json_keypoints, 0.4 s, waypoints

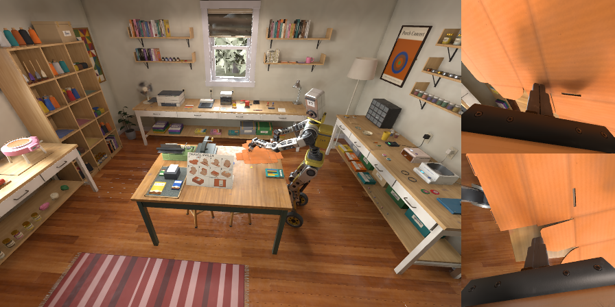R 393 -130 25, 4 2 -100, 86 51 4, 0. L 633 24 18, 39 -31 -87, 0 94 -34, 0. Base. Camera -4 1769 1234, 37 -74 -56, -89 -45 0
{"right": {"points": [388.0, -132.5, 144.9, 384.2, -135.4, 24.6, 401.3, -125.1, 25.5]}, "left": {"points": [586.3, 61.2, 122.4, 632.5, 33.2, 14.8, 632.5, 14.3, 21.6]}, "base": [0.0, 0.0, 0.000]}

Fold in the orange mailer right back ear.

{"right": {"points": [390.0, -131.0, 174.1, 400.3, -125.6, 54.1, 419.7, -113.9, 58.5]}, "left": {"points": [585.3, 60.5, 115.6, 629.9, 35.0, 6.5, 629.9, 11.6, 14.8]}, "base": [0.0, 0.1, 0.000]}
